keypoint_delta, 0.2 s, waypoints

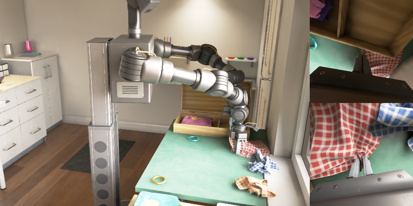R 431 728 1454, 0 100 1, 10 1 -100, 12. L 437 665 1616, -4 99 -14, 99 1 -17, 2. Base. Camera 742, 0 31 95, 100 -1 0

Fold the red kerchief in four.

R494498500500500493499499502 L498499500503501498495500500 B500500500
